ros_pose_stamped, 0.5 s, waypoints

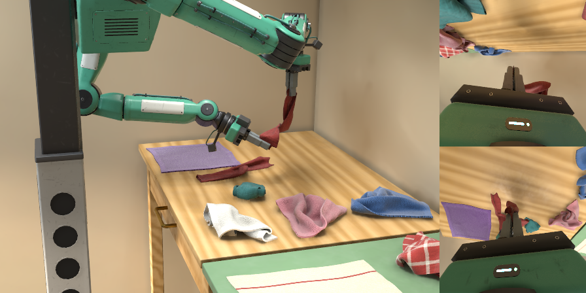R 596 101 408, -1 -1 -100, 39 -92 0, 3. L 495 40 262, 81 -39 -44, 47 88 9, 2. Base. Camera -136 -1748 846, 25 92 -30, 97 -26 0
right_pose: {position: {x: 0.5958, y: 0.1011, z: 0.4085}, orientation: {x: 0.980, y: 0.200, z: -0.008, w: 0.002}}
right_gripper: {position: 0.0034}
left_pose: {position: {x: 0.4951, y: 0.0404, z: 0.2616}, orientation: {x: 0.231, y: 0.816, z: -0.090, w: 0.522}}
left_gripper: {position: 0.0025}
base: {forward: 0.0000, left: 0.0000, turn_left: 0.000}

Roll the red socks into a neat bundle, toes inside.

right_pose: {position: {x: 0.5972, y: 0.0987, z: 0.4325}, orientation: {x: 0.928, y: 0.373, z: -0.008, w: 0.003}}
right_gripper: {position: 0.0042}
left_pose: {position: {x: 0.5114, y: 0.0547, z: 0.2716}, orientation: {x: 0.229, y: 0.818, z: -0.097, w: 0.518}}
left_gripper: {position: 0.0000}
base: {forward: -0.0001, left: 0.0002, turn_left: 0.000}
